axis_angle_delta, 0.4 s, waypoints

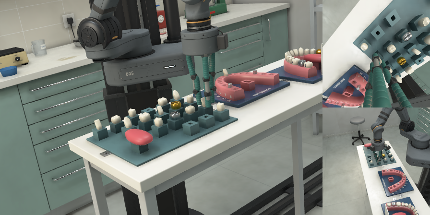R 377 166 15, -1 -1 -100, 49 -87 1, 25. Base. Camera 1458 -62 390, -94 9 -32, 14 98 -14

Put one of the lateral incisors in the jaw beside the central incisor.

position: -0.1 0.1 0.0; rotation: 0.81 -0.49 0.34 0.1; gripper: 1.9
base: 0.0 0.0 0.0
